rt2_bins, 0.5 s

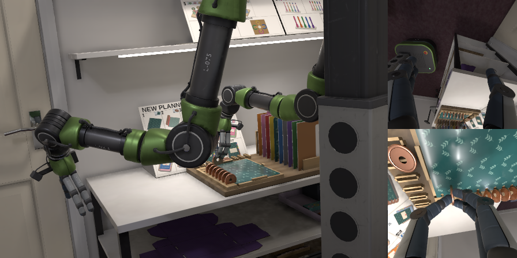R 599 -163 867, -4 28 -96, -97 22 10, 0, tips 0 -8 144, 12 8 146, -12 8 146. L 493 440 893, -2 -21 -98, 100 -7 0, 126, tips 0 75 145, 12 -74 147, -12 -74 147. Base. Camera -581 830 1295, 78 -59 -21, -61 -79 -8

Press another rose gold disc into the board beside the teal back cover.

0 131 138 127 127 126 128 255 128 128 128 128 128 128 128 128 128 128 128 128 128 128 128 0 128 128 128 128 128 128 128 128 128 128 128 128
